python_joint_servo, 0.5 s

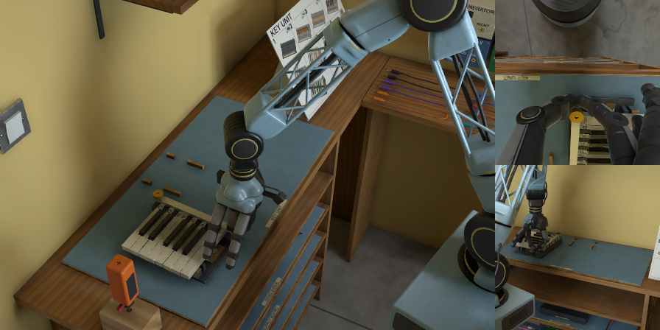R joints 7 28 38 118 -25 42 -55, 574 226 79, 0 1 -100, -19 98 1, 0, tips 0 -13 175, 30 110 168, 0 7 178, -30 110 168. Torso joints 446. Camera -124 1021 1223, 49 -57 -67, -76 -65 0
arm.servo_j([0.129, 0.488, 0.659, 2.055, -0.433, 0.734, -0.965])
arm.gripper.move(0.000)
arm.move_thumb(0.000, -0.013, 0.175)
arm.move_index(0.030, 0.110, 0.168)
arm.move_middle(0.000, 0.007, 0.178)
arm.move_ring(-0.030, 0.110, 0.168)
torso.move(0.446)

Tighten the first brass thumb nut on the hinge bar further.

arm.servo_j([0.124, 0.503, 0.654, 2.030, -0.437, 0.746, -0.969])
arm.move_thumb(0.000, -0.012, 0.174)
arm.move_index(0.030, 0.109, 0.168)
arm.move_middle(0.000, 0.004, 0.177)
arm.move_ring(-0.030, 0.111, 0.168)
